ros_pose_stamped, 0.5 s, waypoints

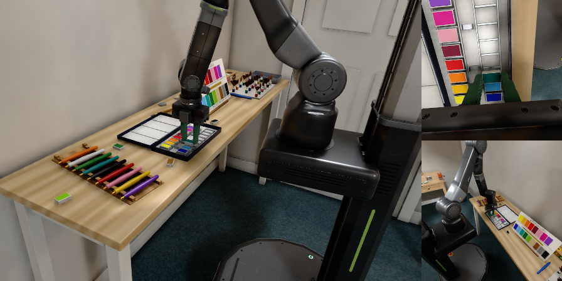R 413 -2 38, -1 -5 -100, -99 13 0, 31. Base. Camera 98 857 497, 24 -86 -45, -95 -31 7
pose: {position: {x: 0.4127, y: -0.0021, z: 0.0384}, orientation: {x: 0.659, y: -0.752, z: 0.018, w: 0.020}}
gripper: {position: 0.0306}
base: {forward: 0.0000, left: 0.0000, turn_left: 0.000}

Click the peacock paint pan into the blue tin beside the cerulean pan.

pose: {position: {x: 0.4117, y: -0.0024, z: 0.0155}, orientation: {x: 0.658, y: -0.752, z: 0.018, w: 0.020}}
gripper: {position: 0.0006}
